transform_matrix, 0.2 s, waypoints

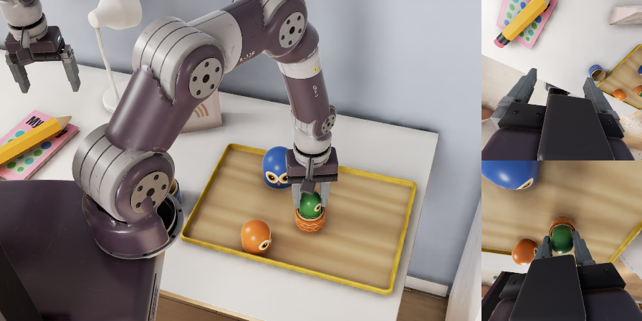R 345 -455 76, -2 2 -100, 7 -100 -2, 43. L 489 61 276, 0 0 -100, 0 -100 0, 94. Base. Camera -473 -416 1053, 69 8 -72, 4 -100 -7
right matrix: 0.998 0.067 -0.018 0.345 0.068 -0.998 0.016 -0.455 -0.017 -0.018 -1.000 0.076; gripper: 0.043
left matrix: 1.000 0.000 -0.002 0.489 0.000 -1.000 0.002 0.061 -0.002 -0.002 -1.000 0.276; gripper: 0.094
base: 0.000 0.000 0.000

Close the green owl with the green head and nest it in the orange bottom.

right matrix: 0.998 0.068 -0.014 0.344 0.068 -0.998 0.013 -0.455 -0.013 -0.014 -1.000 0.067; gripper: 0.033
left matrix: 1.000 0.000 -0.003 0.489 0.000 -1.000 0.003 0.061 -0.003 -0.003 -1.000 0.276
